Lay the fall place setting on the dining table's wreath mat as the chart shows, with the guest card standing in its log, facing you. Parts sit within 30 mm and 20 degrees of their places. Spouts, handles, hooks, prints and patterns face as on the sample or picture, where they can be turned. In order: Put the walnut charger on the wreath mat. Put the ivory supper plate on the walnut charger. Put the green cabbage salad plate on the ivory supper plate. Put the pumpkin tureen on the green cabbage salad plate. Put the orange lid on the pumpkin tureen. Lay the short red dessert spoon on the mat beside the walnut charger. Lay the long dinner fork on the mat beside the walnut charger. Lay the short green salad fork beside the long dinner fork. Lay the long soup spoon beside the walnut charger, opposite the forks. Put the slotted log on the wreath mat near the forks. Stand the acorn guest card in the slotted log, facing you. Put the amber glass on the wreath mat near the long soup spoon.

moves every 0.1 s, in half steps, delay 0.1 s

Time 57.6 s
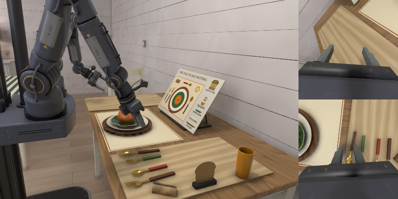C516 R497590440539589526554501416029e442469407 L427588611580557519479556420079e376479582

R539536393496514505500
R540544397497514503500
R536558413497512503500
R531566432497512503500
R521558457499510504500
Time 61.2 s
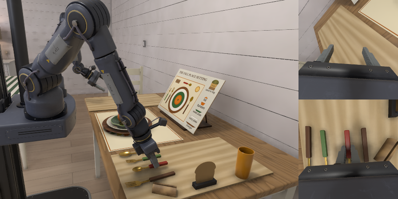C516 R512616412537591516540500408013e460492391 L427588611580557519479556420079e376479582

hold
hold
hold
R499490513500494500500
R500482528500488500500
R502472556500478500500
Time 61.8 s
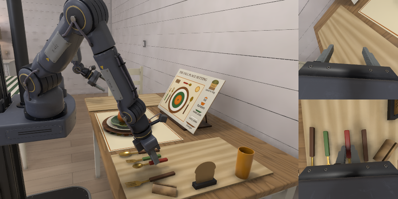C516 R512613414537591517543500410013e458490392 L427588611580557519479556420079e376479582

R501470580500470500500
R501474601500466500500
R501480612500462500500
R502484617501462498500
R501488612503462499500
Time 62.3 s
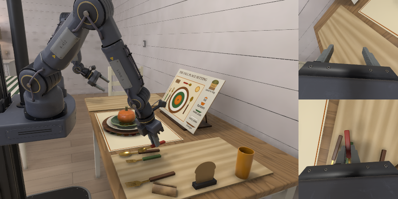C516 R513607437530592527566500425013e461485403 L427588611580557519479556420079e376479582

R501490614502462501500
R500492616500460500500e526510555
R501496614500462500500
R501496612500462500500
R501498612502462501500
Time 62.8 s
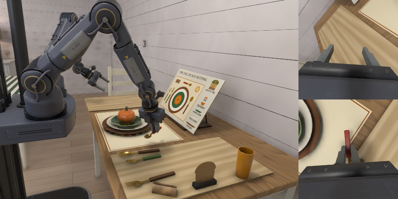C516 R514606467519591536588500452013e467487418 L427588611580557519479556420079e376479582

R500498611503462499500
R499500613501462498500
R501502614501462498500
R501506612500462500500e525544561
R500508610500462500500e524550559
